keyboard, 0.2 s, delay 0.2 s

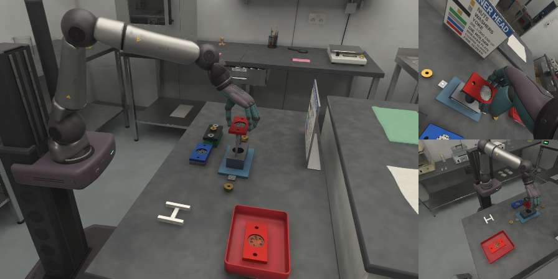R 106 423 859, -2 100 -5, 98 0 -21, 50, tips 14 14 124, 20 79 125, 4 79 125, -13 78 122, -27 86 110. Base. Camera 573, 1 49 87, 100 -1 0

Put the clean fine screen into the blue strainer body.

> d1 f4 w1 x15
